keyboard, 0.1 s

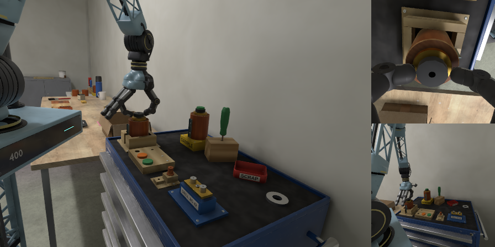R -173 214 845, 0 100 0, -83 0 -56, 44, tips 0 -34 158, 30 124 157, 0 33 160, -30 124 157. Camera 339, 2 27 96, 100 -7 0

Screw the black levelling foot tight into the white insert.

> x8 thumb 0 4 0 middle 0 -4 0
